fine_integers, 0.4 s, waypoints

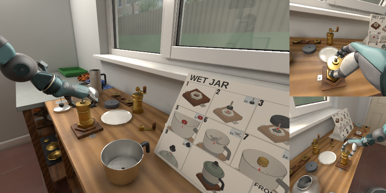R 561 71 910, 27 45 -85, 86 -51 0, 53, tips 13 13 124, 24 80 125, 6 80 125. Base. Camera 399 -480 1152, 62 70 -36, 75 -66 2
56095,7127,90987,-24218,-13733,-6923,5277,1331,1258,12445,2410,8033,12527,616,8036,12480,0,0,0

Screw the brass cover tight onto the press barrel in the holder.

56074,7146,90941,-23817,-11401,-9640,6358,1402,665,12447,2375,8614,12544,614,8446,12487,-43,0,2
